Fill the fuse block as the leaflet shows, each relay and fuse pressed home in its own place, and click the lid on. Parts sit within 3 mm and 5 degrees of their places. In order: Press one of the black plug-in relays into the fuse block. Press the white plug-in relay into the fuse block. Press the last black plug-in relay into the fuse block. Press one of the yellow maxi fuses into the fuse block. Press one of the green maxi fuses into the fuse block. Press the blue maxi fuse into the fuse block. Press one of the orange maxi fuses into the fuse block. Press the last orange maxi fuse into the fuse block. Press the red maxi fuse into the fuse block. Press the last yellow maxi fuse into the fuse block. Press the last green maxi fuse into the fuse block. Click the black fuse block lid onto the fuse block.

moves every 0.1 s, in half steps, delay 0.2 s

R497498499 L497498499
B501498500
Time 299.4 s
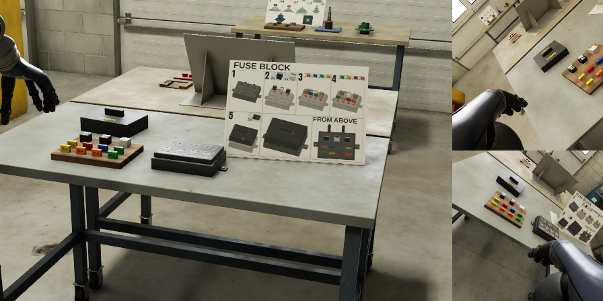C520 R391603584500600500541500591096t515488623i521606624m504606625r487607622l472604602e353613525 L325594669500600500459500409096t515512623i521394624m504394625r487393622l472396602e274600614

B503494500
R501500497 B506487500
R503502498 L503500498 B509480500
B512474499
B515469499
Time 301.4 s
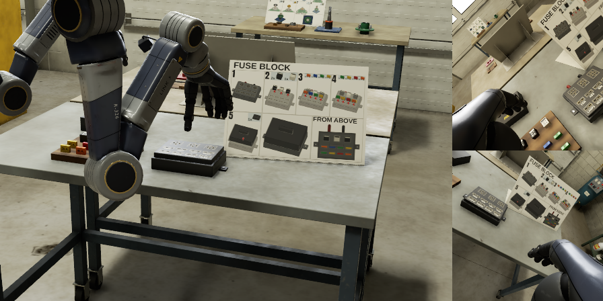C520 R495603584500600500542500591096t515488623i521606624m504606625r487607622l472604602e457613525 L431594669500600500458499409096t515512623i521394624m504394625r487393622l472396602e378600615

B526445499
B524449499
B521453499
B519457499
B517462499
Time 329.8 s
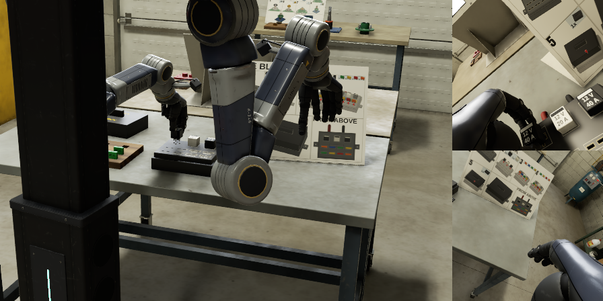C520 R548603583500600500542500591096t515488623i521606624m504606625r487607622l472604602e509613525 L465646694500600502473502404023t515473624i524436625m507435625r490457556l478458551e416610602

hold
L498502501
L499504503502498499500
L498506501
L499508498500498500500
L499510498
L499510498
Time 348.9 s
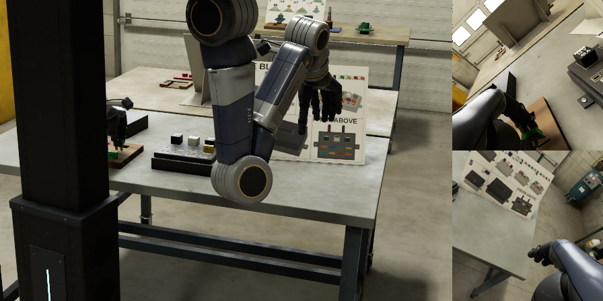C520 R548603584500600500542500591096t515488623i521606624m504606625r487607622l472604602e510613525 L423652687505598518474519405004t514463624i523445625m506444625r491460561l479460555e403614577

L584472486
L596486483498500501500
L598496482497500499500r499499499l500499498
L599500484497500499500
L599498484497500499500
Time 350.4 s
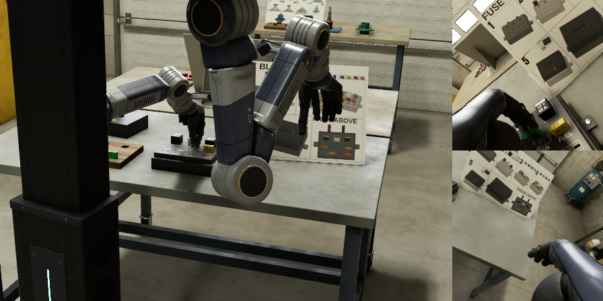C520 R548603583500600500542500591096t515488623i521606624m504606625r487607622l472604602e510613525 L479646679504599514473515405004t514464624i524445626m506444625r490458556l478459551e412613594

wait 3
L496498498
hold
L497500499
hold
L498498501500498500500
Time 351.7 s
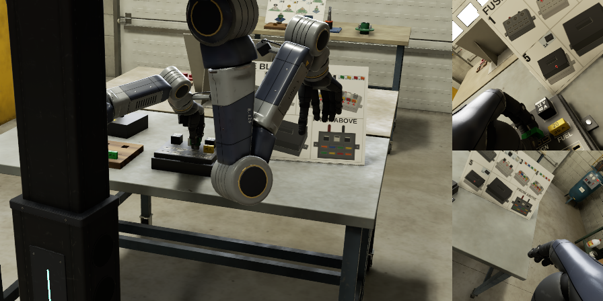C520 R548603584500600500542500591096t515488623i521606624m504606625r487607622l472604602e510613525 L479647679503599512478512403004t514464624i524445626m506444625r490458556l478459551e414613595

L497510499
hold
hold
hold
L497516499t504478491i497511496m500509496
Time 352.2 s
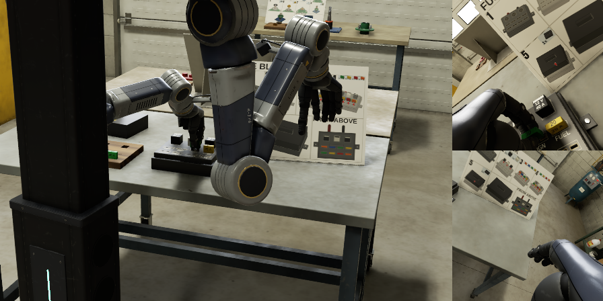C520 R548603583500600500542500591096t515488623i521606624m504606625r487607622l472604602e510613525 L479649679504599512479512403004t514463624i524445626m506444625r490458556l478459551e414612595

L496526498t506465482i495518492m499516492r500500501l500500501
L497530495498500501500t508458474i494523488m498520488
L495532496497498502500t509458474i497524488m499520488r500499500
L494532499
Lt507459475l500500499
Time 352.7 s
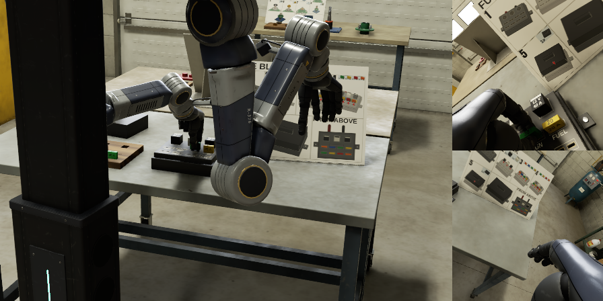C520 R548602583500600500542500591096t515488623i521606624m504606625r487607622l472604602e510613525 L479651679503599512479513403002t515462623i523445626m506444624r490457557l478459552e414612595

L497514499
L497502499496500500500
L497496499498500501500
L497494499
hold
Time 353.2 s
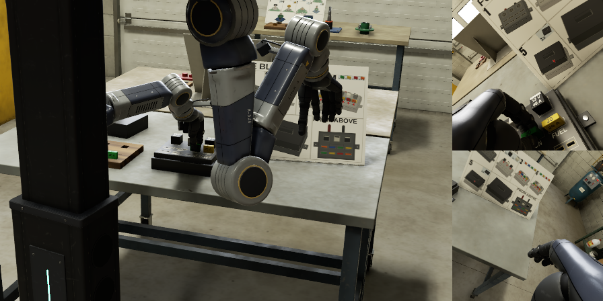C520 R548603584500600500542500591096t515488623i521606624m504606625r487607622l472604602e510613525 L479651679503599512479512403002t515462624i523446626m506444624r490457556l478459551e413613594

hold
L498496501t503477490i497512495m499511495
L498500501t500501500i500501500m500501500
Lt500501500i500499500m500498500
Lt500502500i500497500m500497500
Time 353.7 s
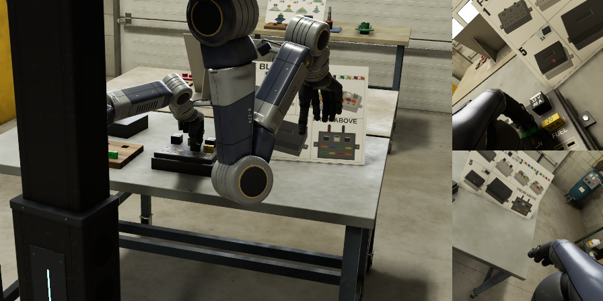C520 R548603583500600500542500591096t515488623i521606624m504606625r487607622l472604602e510613525 L479651679503599512479512403004t515464624i523445626m506444625r490457556l478459551e413613594

Lt500502500i500496500m500495500
Lt500502499i500497500
L497498499m500495500
L497484499m500494501
L494466502t500503501i500495500m500490501r500501502l500501501
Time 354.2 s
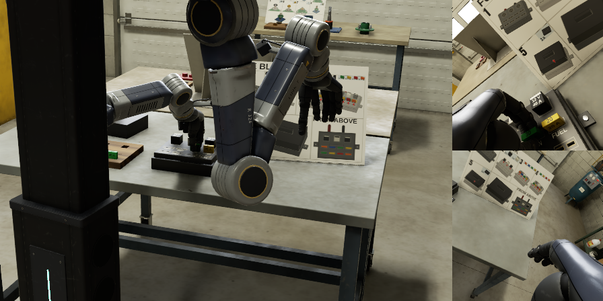C520 R548603583500600500542500591096t515488623i521606624m504606625r487607622l472604602e510613525 L479651678503599512479512403011t514467623i523441626m506443624r490457556l478459551e413613594

L479456504m500490501r500502504l501501503
L460456504m500498501r500502506l501502506
L432470509502502499500t501501500m500503500
L409488514r500500503
L397500517502502499500r500500502l500500502
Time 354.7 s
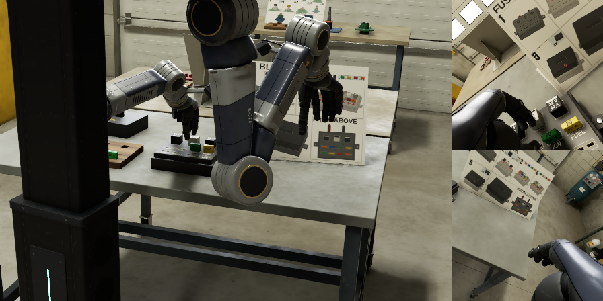C520 R548603584500600500542500591096t515488623i521606624m504606625r487607622l472604602e510613525 L473642680503599512479513403020t514470624i523436626m506434626r490459562l478461555e412613594

L395502518504504500500r500500502
L394504516l500500502
L394504516504502500500r500501502
L395504518504502500500
L394506516503502501500l501500501
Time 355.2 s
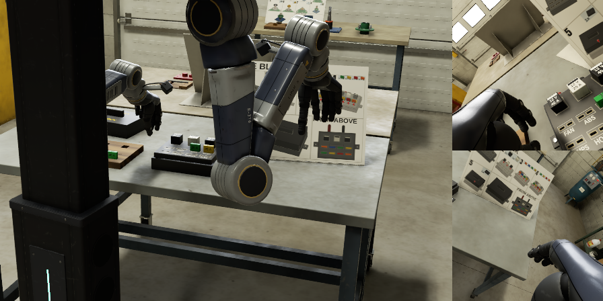C520 R548603584500600500542500591096t515488623i521606624m504606625r487607622l472604602e510613525 L442642685504599515476516404019t515470624i523436626m506436625r490459565l478461559e404614582

L395510518503502501500
L401518516503502501500
L418526513503502501500
L437532510503502501500
L464532504
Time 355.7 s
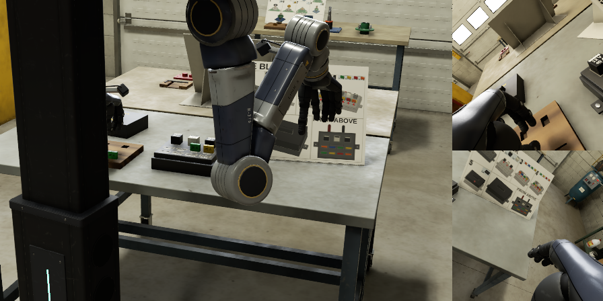C520 R548603584500600500542500591096t515488623i521606624m504606625r487607622l472604602e510613525 L416647690505598518474518405019t515470624i523436626m506436625r490460566l479461560e404614581

L486526500
L496516498
hold
hold
L501498497
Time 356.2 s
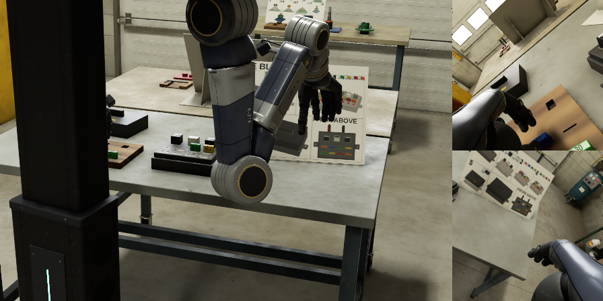C520 R548603584500600500542500591096t515488623i521606624m504606625r487607622l472604602e510613525 L411652691505598518474519405019t515470624i523436626m506436625r490460566l479461560e405614581

hold
hold
hold
L502498499
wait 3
L499518498
L499534498t500497500i500506499m500504500
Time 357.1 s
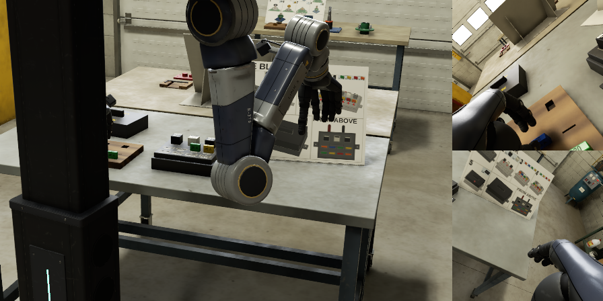C520 R548603584500600500542500591096t515488623i521606624m504606625r487607622l472604602e510613525 L411652691505598518474519405019t515470624i523436626m506436625r490460566l479461560e405614581

L499532498t500496500m500505500
L499520498t500496500i500506500m500505500
Lt500496500i500504500m500505500
Lt500496500i500505500m500505500
Lt500496500i500505500m500505500
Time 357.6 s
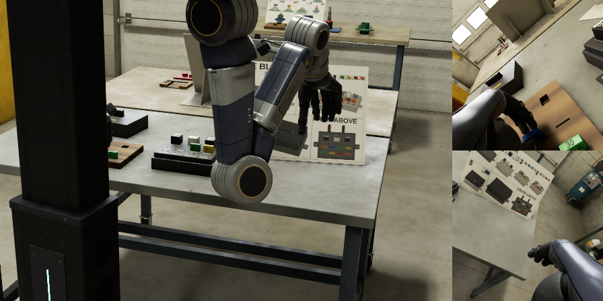C520 R548603584500600500542500591096t515488623i521606624m504606625r487607622l472604602e510613525 L411659691505598518474519405010t515466624i523442626m506442625r490460566l479461560e405614580

L499500498t500498499i500501499m500501499
L499498498t501491497i499503498m500503498r500500498l500500498
L499488498t501484494i499506497m499506496r500500497
L499474498t502483494i498508497m499507496r500500497l501500497
L499464498m499508496r500500497
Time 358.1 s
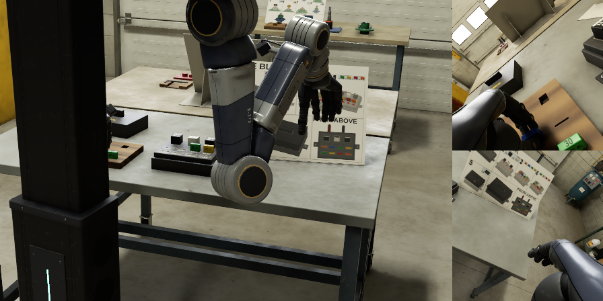C520 R548603584500600500542500591096t515488623i521606624m504606625r487607622l472604602e510613525 L411658691505598518474519405006t515465624i524445625m506444625r490460565l479461559e405614580

L503456498r500500497l501499497
L518450495m500507497r500500497
L538448492r500500497l500500498
L564460489497500499500r500500497l500500498
L587476484
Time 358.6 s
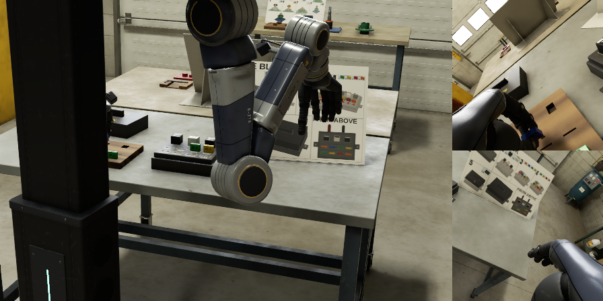C520 R548603584500600500542500591096t515488623i521606624m504606625r487607622l472604602e510613525 L414647690505598519474519405004t515464624i523445625m506445625r491460560l479460555e404614581

L600490481498500501500
L602496481498500501500t501484495r499499498l500499499
L602498481497500499500
L602500481497500499500
L601500482497502499500r500498499l500499499
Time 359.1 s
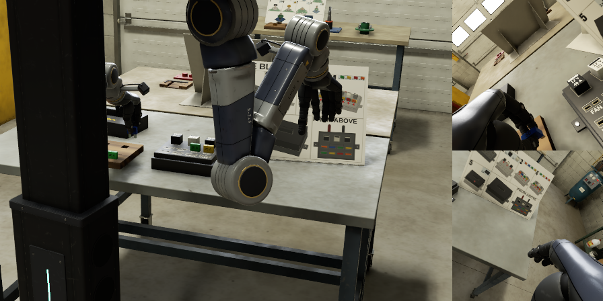C520 R548603583500600500542500591096t515488623i521606624m504606625r487607622l472604602e510613525 L439643686504599516474517405004t515464624i523445625m506445625r490460557l479459552e404614582

L598498482
L585502483497500499500
L568506487
L542512492500500500500
L520516494
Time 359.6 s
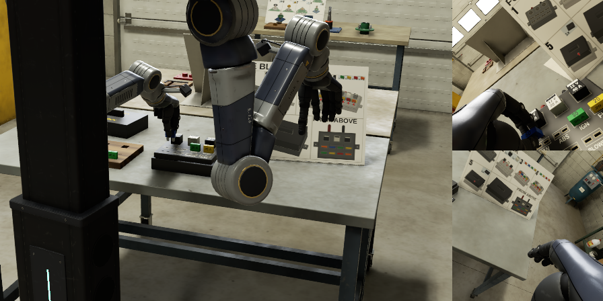C520 R548603584500600500542500591096t515488623i521606624m504606625r487607622l472604602e510613525 L465643682504599514473514405004t515464624i523445625m506445625r490458556l478458551e409614590

L505510497
hold
L497500499
hold
hold
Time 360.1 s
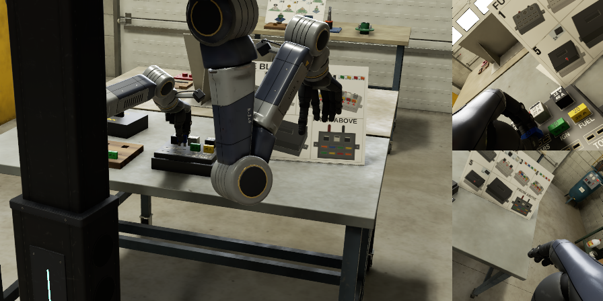C520 R548603583500600500542500591096t515488623i521606624m504606625r487607622l472604602e510613525 L470646681504599514473515405004t515464624i523445625m506445625r490458556l478458551e409614591

hold
L497498499
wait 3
L497502499496502500500
L498506501494506502500
L498508501
L499508498
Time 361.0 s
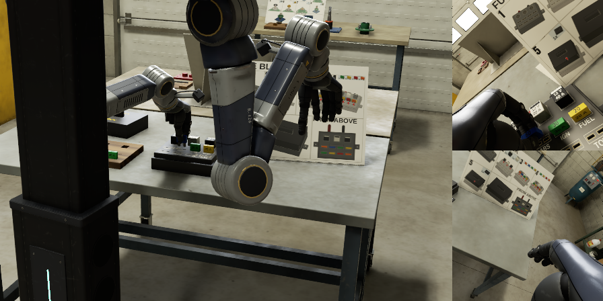C520 R548603583500600500542500591096t515488623i521606624m504606625r487607622l472604602e510613525 L469646681504599513473513405004t515464624i523445625m506445625r490458556l478458551e410614591

L498510497499500498500
L499512498
hold
hold
hold
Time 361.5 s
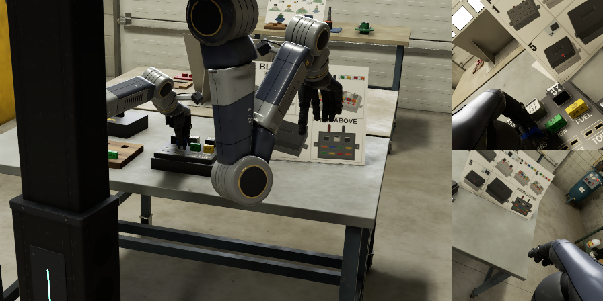C520 R548603583500600500542500591096t515488623i521606624m504606625r487607622l472604602e510613525 L470649682504599511471512405004t515464624i523445625m506445625r490458556l478458551e410613591

L498514497t501480492i499510496m499509496
L498526497498500501500t504467483i497517493m499515492r500500501l500500501
L498530497t506459475i496522489m498520488r500499500
L497530495497500502500i495522489l501500500
L497530495l500500499
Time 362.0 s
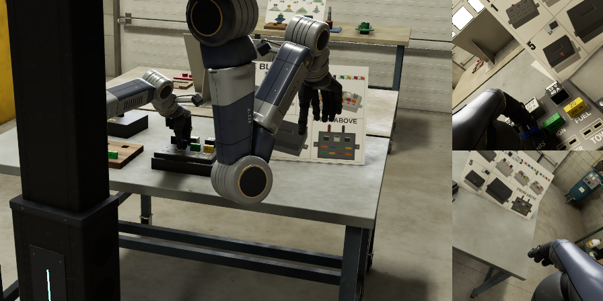C520 R548602583500600500542500591096t515488623i521606624m504606625r487607622l472604602e510613525 L470651682504599511471512405003t516463624i524445625m509445625r490458557l478458552e410613591

Li496523488
L496512498i496522489
L496500498498500501500
L497496499500500500500
L497492499
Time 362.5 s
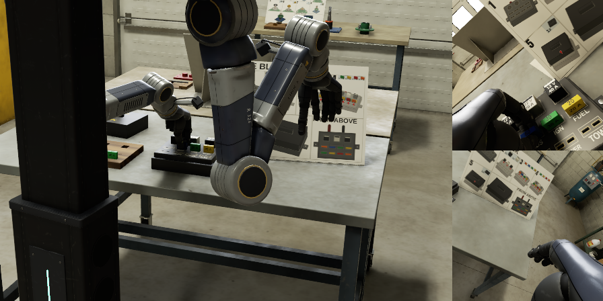C520 R548603583500600500542500591096t515488623i521606624m504606625r487607622l472604602e510613525 L470652681504599511471511405002t515462623i523445625m507445625r490457556l478458551e410613592

hold
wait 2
L499496498t502478490i499512495m498511494
L497500499t499500500i500501500m500501500
Lt500501500i500498500m500499500
Lt500502500i499497500m501497500
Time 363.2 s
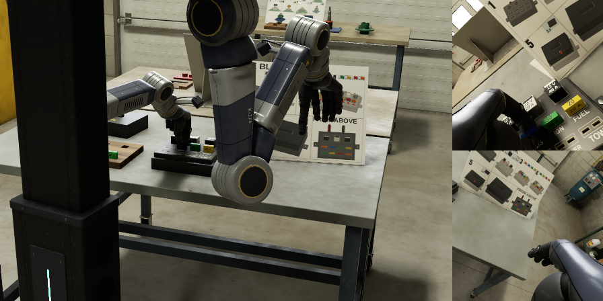C520 R548603584500600500542500591096t515488623i521606624m504606625r487607622l472604602e510613525 L470652681504599510471511405003t515463623i522445625m507445625r490457556l478458551e409614591

Lt500501499i499497499m500497499
Li500498500m500498500
Li500499500m500499500
hold
L500500496
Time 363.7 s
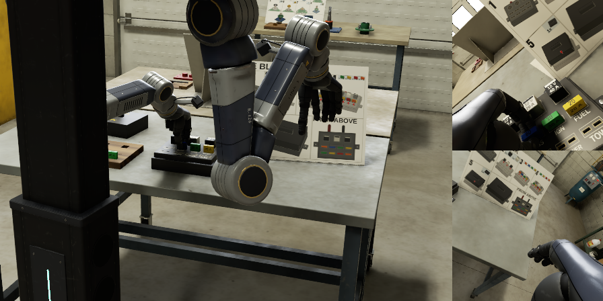C520 R548603584500600500542500591096t515488623i521606624m504606625r487607622l472604602e510613525 L469652682504599511471511405011t515466623i522441625m507441625r490457556l478458551e409614591

hold
Lm500499500r500501502l500501501
L499500498t500500501i501499500r500502503l501502504
Lm499499500r500503504l501503504
Li502499500r500501506l501501505
L497490499
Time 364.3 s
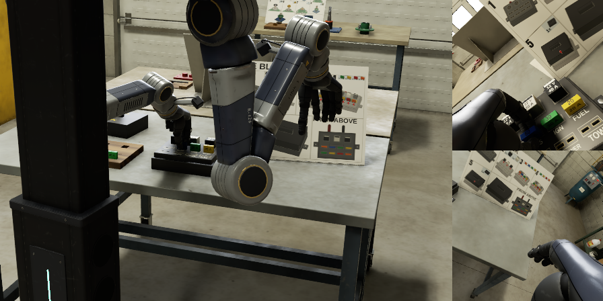C520 R548603583500600500542500591096t515488623i521606624m504606625r487607622l472604602e510613525 L470652681504599511471511405011t515466624i522440625m507440625r490459559l478460553e409614591

L497472499r500500504l500499503
L487456499t500504500i500497500m500496500l500500502
L470454498r500500502
L441464498502500499500
L411480498l501500501
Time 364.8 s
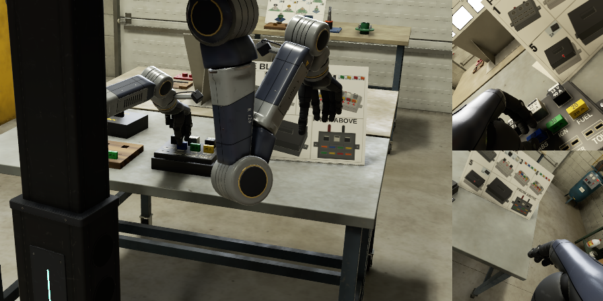C520 R548603584500600500542500591096t515488623i521606624m504606625r487607622l472604602e510613525 L468645681504599511471511405015t515468624i524438625m506438625r490460565l478461559e409614591

L392494499504498500500
L389502498
L389506498504498500500
L387506499504498500500
L389508498504498500500
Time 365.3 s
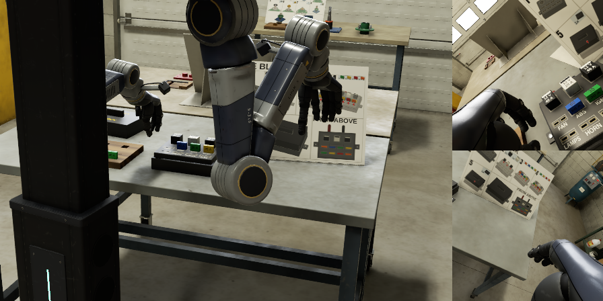C520 R548603583500600500542500591096t515488623i521606624m504606625r487607622l472604602e510613525 L442642681505599514472514405019t515470624i524437625m506436625r490459566l479461560e403614578

L390512500504498500500
L399520499504498500500
L418532498
L445536500
L473532499
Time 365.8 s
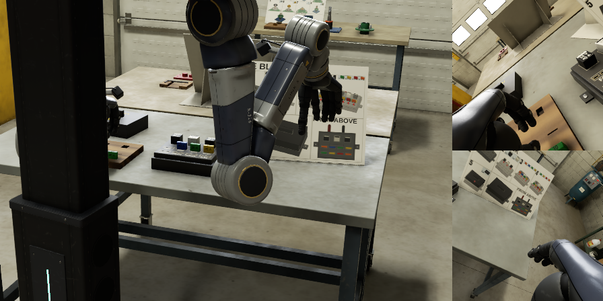C520 R548603584500600500542500591096t515488623i521606624m504606625r487607622l472604602e510613525 L416645681505598518474518405019t515470624i524437625m506436625r490459566l479461560e403614572

L492522498
hold
hold
hold
hold
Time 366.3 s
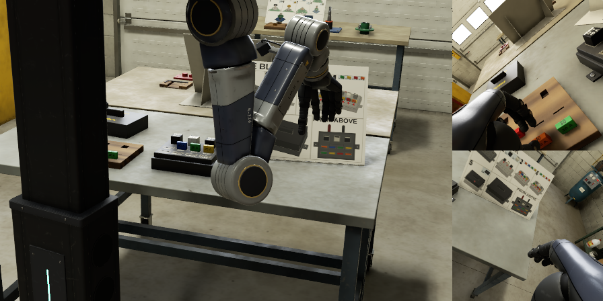C520 R548603584500600500542500591096t515488623i521606624m504606625r487607622l472604602e510613525 L408652681505598518474518405019t515470624i524437625m506436625r490459566l479461560e403614571

L499518498
L499534498t500497500i500503500m500503500
L499532498t500496500i500504500m500504500
L499518498i500504500
L499508498t500497500i500504500m500504500
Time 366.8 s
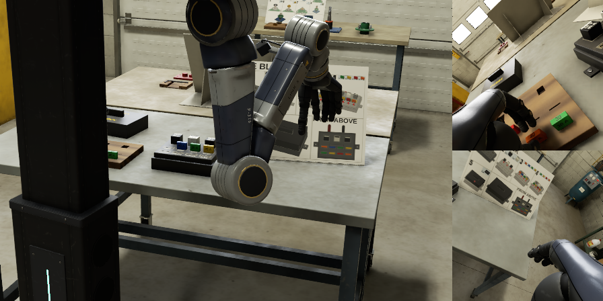C520 R548603584500600500542500591096t515488623i521606624m504606625r487607622l472604602e510613525 L408658681505598518474518405014t515468624i524439625m506439625r490459566l479461560e403614571

Lt500497500i500504500m500504500
Li500504500m500504500
Lt500501500i500505500m500504500
L499498498t500497499i499501499m500501499
L499486498t501490497i499503498m499503498r500500498l500500498
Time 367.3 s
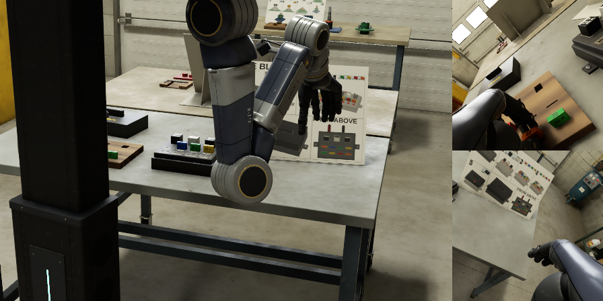C520 R548603583500600500542500591096t515488623i521606624m504606625r487607622l472604602e510613525 L408659681505598518474518405007t515466624i524444626m507444625r490459566l479461560e403614571

L499474498t502483494i498505497m499505497r500500497
L499462498t502484494i499507497l500500497
L504454500t501485495m500506497r500500497
L522448500t501486495r500500497l501499498
L546450501l501499498
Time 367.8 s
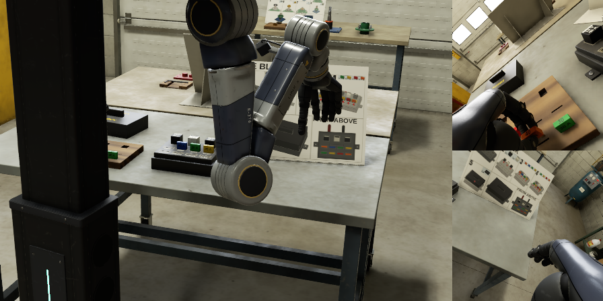C520 R548603584500600500542500591096t515488623i521606624m504606625r487607622l472604602e510613525 L409651681505598518474519405004t515463623i524444625m506444624r490459563l479461556e403614571

L574464504498500501500r500500497l500499498
L596480505
L606490505498500501500r499500497l500500498
L608498504497500499500
L608498504497500499500r500499498l500499498
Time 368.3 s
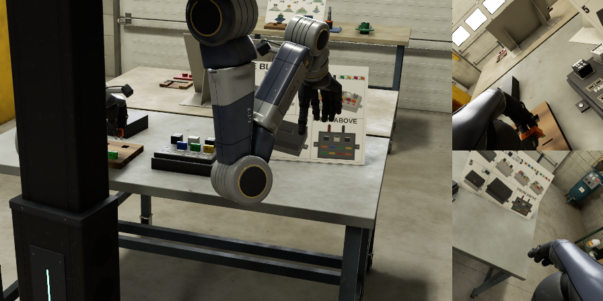C520 R548603584500600500542500591096t515488623i521606624m504606625r487607622l472604602e510613525 L430643682504599516474517405004t515463623i524444625m506444624r490459559l479459554e403614576

L605500504497500499500
L593502504498500501500
L575506502r500499499l500499499
L548512500
L523516499
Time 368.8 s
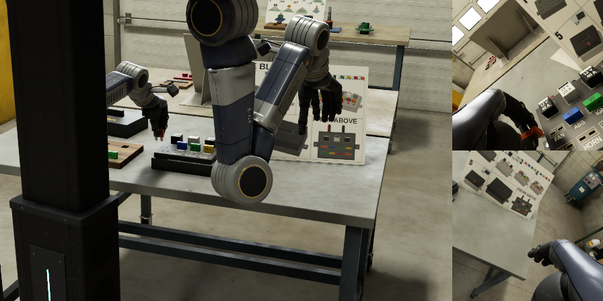C520 R548603584500600500542500591096t515488623i521606624m504606625r487607622l472604602e510613525 L456644684503599514474515405004t515463623i524444625m506444624r490458557l478458551e406614587

L508510497
hold
hold
hold
L498504501497500502500
L498508501495500503500
